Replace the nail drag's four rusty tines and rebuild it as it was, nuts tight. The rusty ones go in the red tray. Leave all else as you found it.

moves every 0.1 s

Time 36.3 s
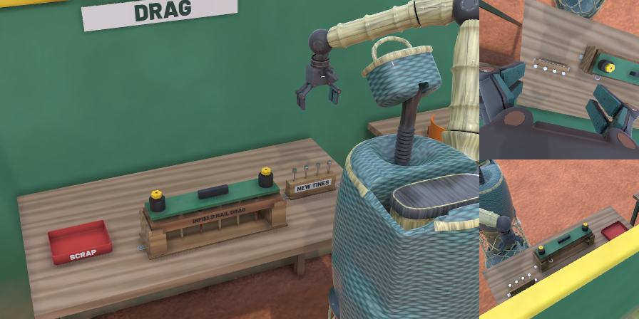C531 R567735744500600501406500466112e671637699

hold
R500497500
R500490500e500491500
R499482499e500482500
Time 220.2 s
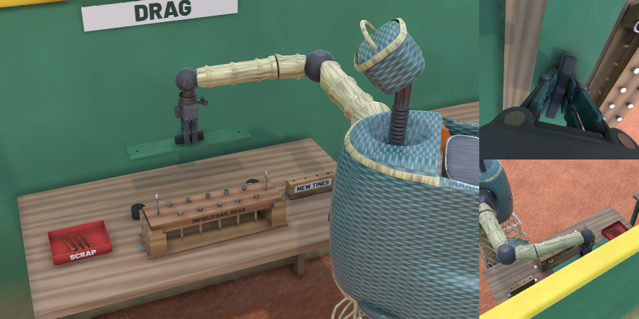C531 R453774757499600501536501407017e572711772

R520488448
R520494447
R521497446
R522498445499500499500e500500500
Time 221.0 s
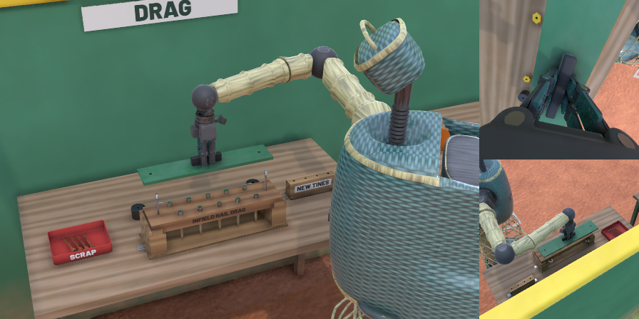C531 R470772711500600500535500406017e573708772

R515504462e491499497
R509510476e493502498
R504514488e495505499
R502515496
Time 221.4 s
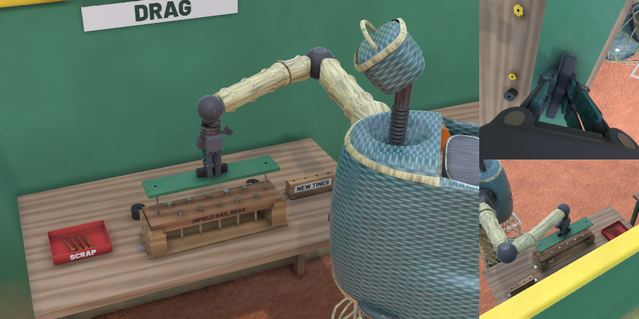C531 R474776699500600500536500407017e570709771

R501513499
R500509499
hold
R500500499
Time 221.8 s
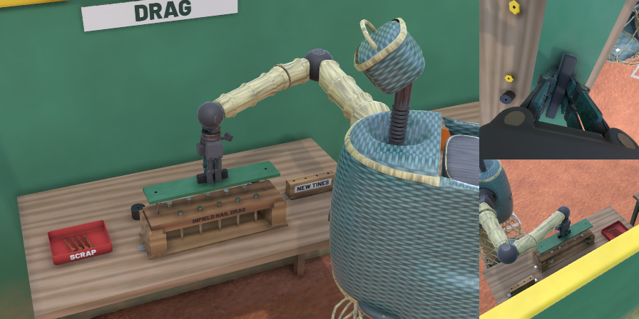C531 R475781699500600500536500407017e569710771

hold
hold
R500502499
R500507499
R500509500
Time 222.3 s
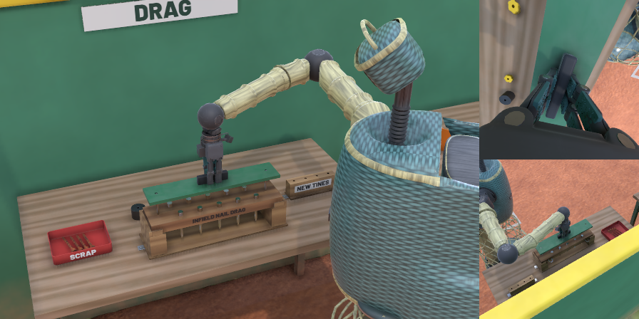C531 R475783699500600500536500407017e569711771

R500507500
R500504499
hold
hold
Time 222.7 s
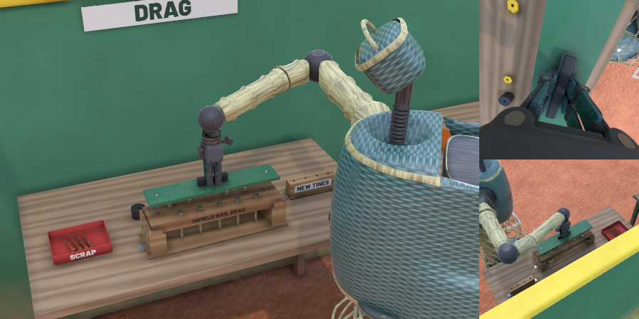C531 R475784699500600500536500407018e569711771

R501502501
R502501502
R503500500
R502498497
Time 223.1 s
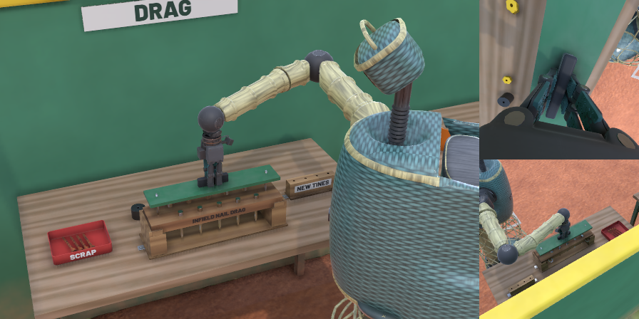C531 R475785700500600499536500407018e570711772

R499498495
R497498496
R496498499e497503499
R497498502
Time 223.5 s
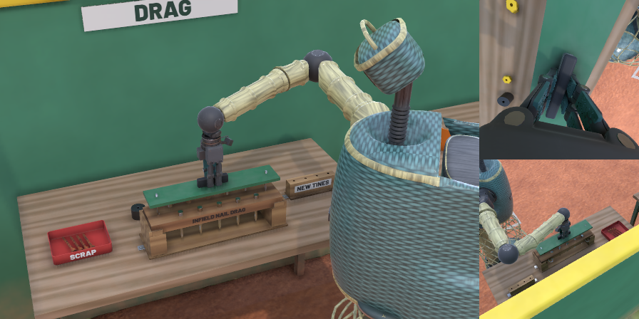C531 R475785699500600500536500407018e569712771

R499498503
R502498501
R501499500
R500500498
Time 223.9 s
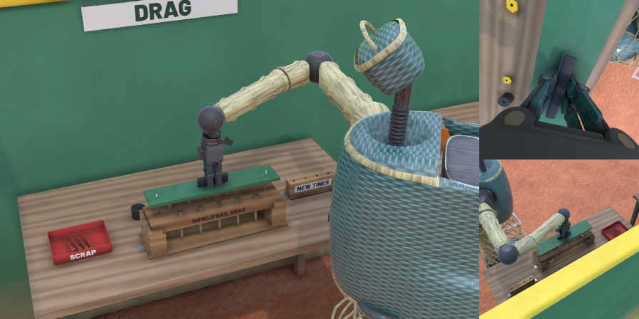C531 R475785700500600500536500407018e569712771

hold
hold
hold
hold
hold
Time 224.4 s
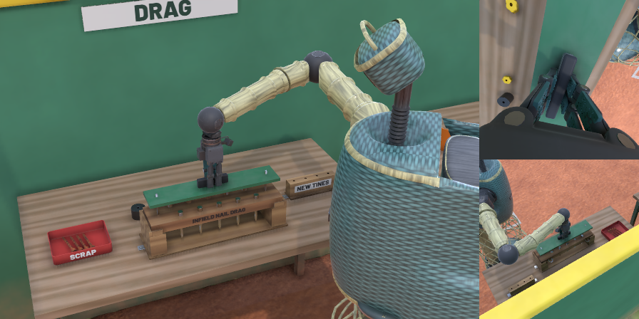C531 R475786699500600500536500407017e569712771

R500502499
R500507499
R500512499
R500514499
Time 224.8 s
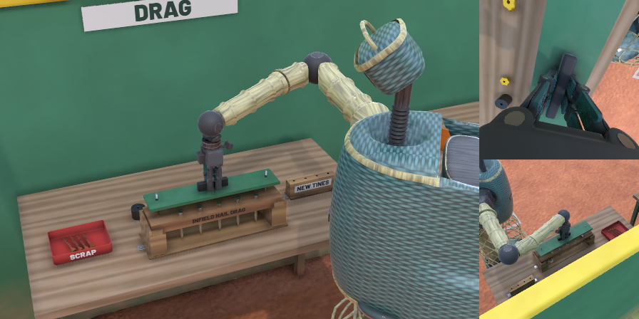C531 R475790699500600500536500407018e569713771

R500515499
R500514499e498509500
R500512499
R500509500
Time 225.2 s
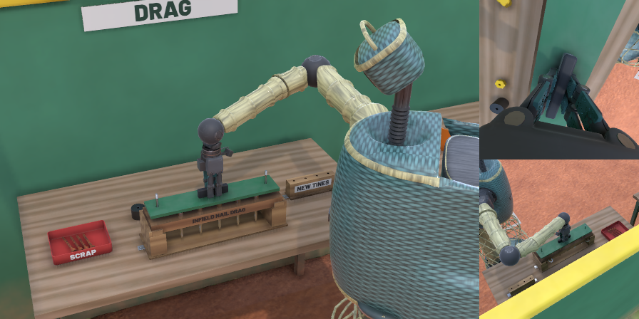C531 R475797699500600500536500407018e568716771

R500504499
hold
hold
hold
R500500499500500500526
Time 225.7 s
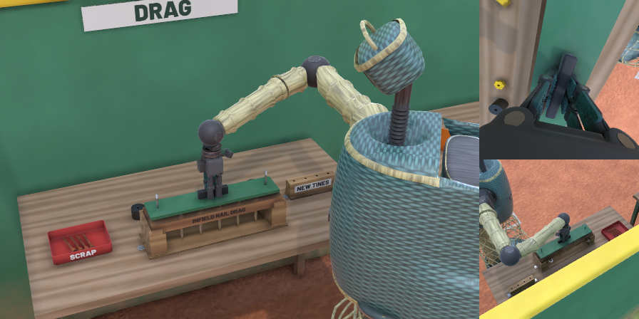C531 R475797699500600500536500407018e568716771

hold
hold
hold
R501500500
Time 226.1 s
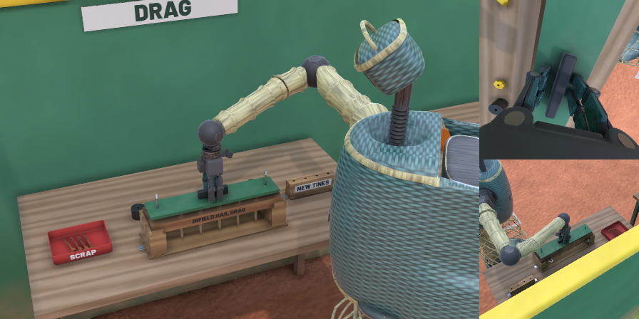C531 R474797699500600500536500407044e567716771

hold
hold
hold
R500495500500498500500
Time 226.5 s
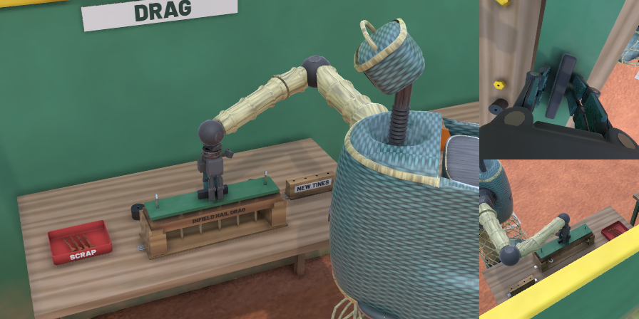C531 R475797699500600500536500407044e568716771

R500490500500495500500
R500481499500491500500
R498472500500486500500
R487460503500476500500e497488498
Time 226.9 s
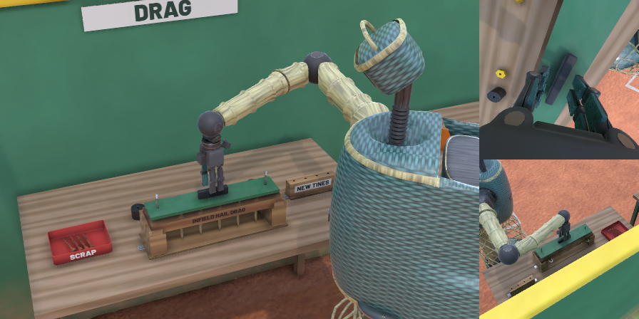C531 R474787700500600500553500415044e569713771

R475456507500467500536e488486494
R458470512500465500500e475489489
R445487516500467500500e466497486
R438498519500468500500e461501483
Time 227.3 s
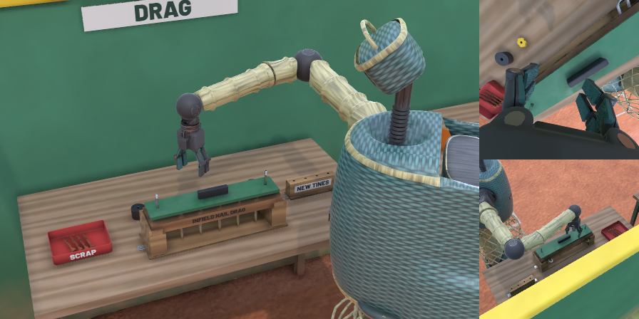C531 R454776706501600499588499452080e559709767

R437501519500469501500e460502481
R437501519501469501500e460504479
R438501519501469501500e458505476
R438506518500467502500e458506474
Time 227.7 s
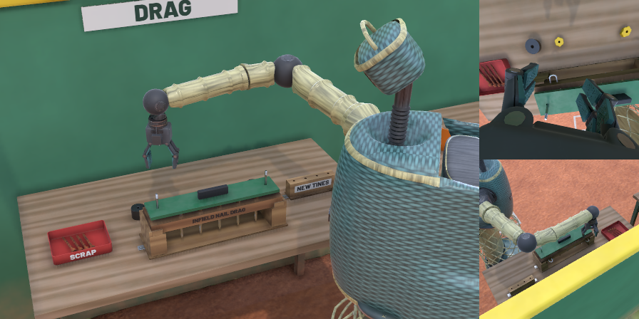C531 R427776715501600499600499499080e541710758

R440513518500465502500e458511472
R449528516501463502500e463519474
R458541513501462502500e469522476
R472553509501462502500e477528482
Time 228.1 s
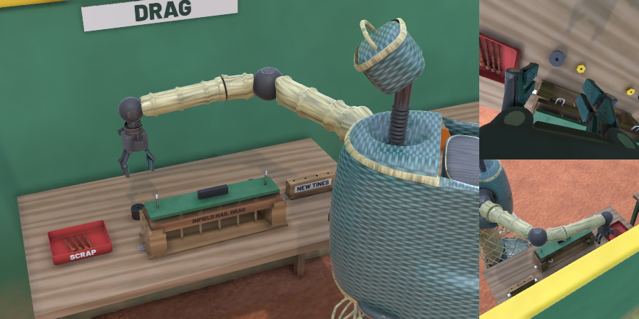C531 R406789722501600499584500554080e524717746

R485561504501464502500e486532489
R495561502500469502500
R500557501500473501500e497530496
R501542500501481501500
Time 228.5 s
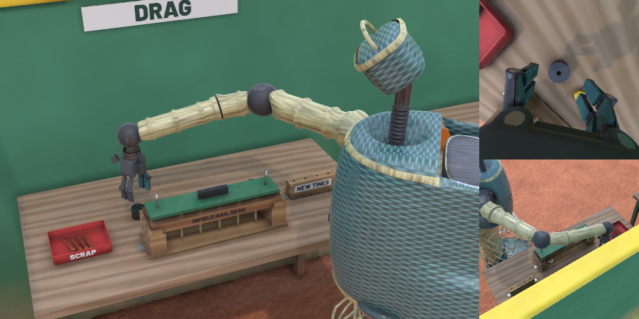C531 R403814723501600499552500585080e519730742

R500525498501490501500
R500510499500495501500
R501505499
R501503500500499500500
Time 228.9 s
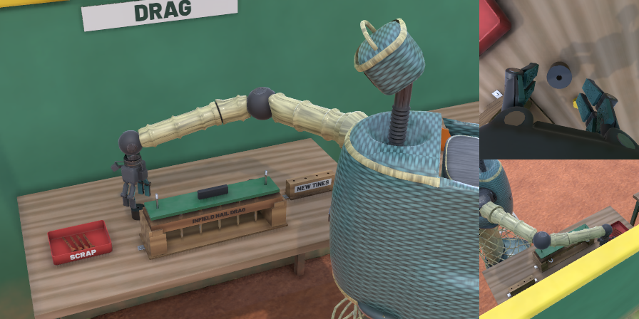C531 R403819723500600500546500589080e518734741

hold
hold
hold
R500508499
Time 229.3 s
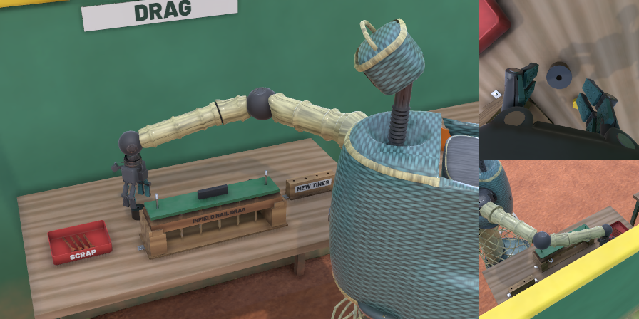C531 R403820723500600500546500589080e518734741

R500517500
R500525500e497514496
R500526501e498516496
R500522500
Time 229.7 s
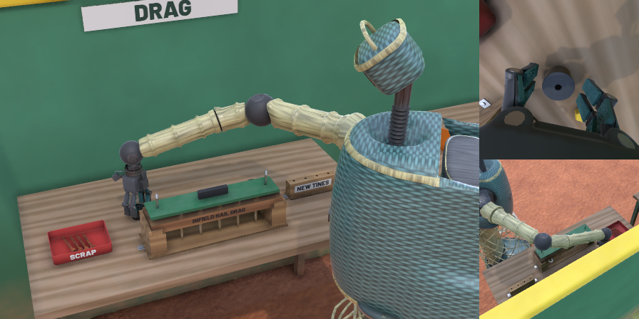C531 R403831723501600500546500589080e517739739

R500514499
R500507499
R500504500
R500502500
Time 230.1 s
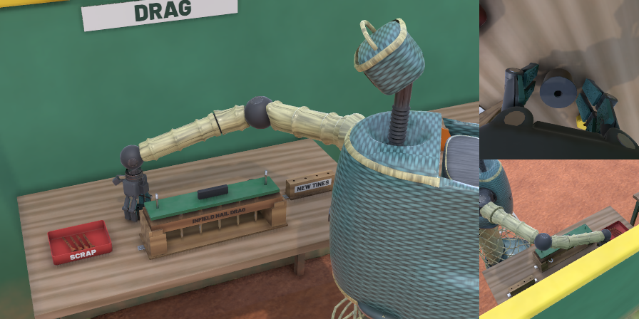C531 R403834723500600500546500589080e517741738

hold
R501499499500500501460
R501499499500500501460
R500499500500500500460
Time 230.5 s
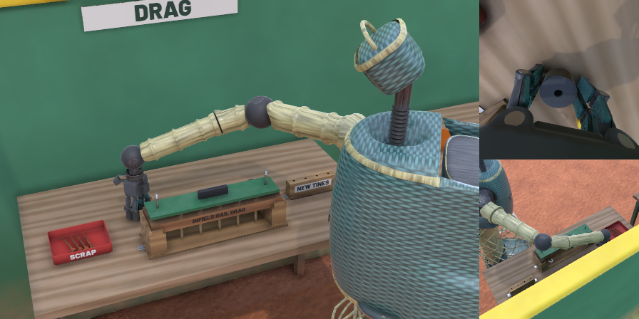C531 R403834723500600500546501589053e517741739

R499500500500500500460
R500500500500500500490
R500500500500500500490
R500500500500500500490
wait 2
R500493500
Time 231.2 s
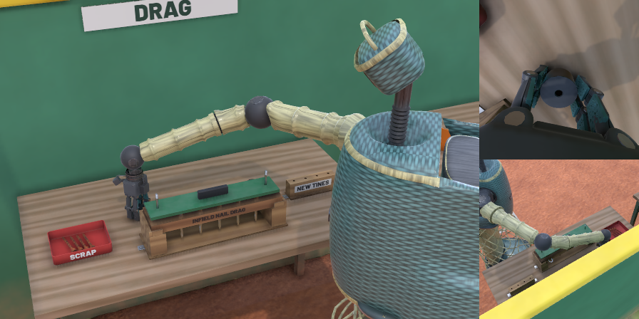C531 R403834723500600500546500589051e517741739

R500486500
R499479499e502492503
R500479499e502493503
R500484499
